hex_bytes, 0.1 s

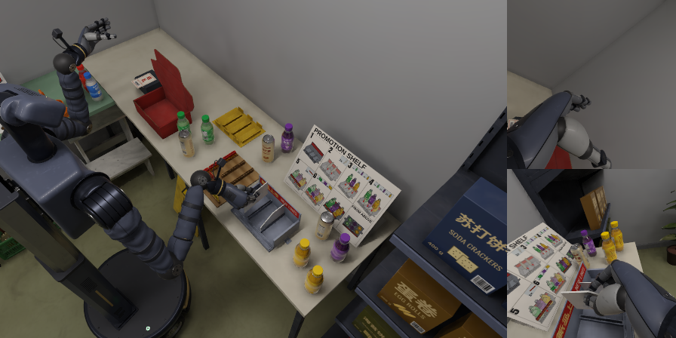R 1 1109 727, 65 58 49, 58 4 -81, 0, tips 15 41 124, 17 54 125, 6 45 63, -10 42 56, -22 42 51. L -555 730 1228, 88 -5 47, 47 1 -88, 96, tips 15 12 123, 21 -106 124, 4 -106 125, -13 -107 122, -28 -104 102. Base. Camera 1272, -1 80 60, 100 1 0

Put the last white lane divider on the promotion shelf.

7A28028877F780282DFFF800800800800800800800800800800800800800800800800800800800800800000800800800800800800800800800800800800800800800800800800
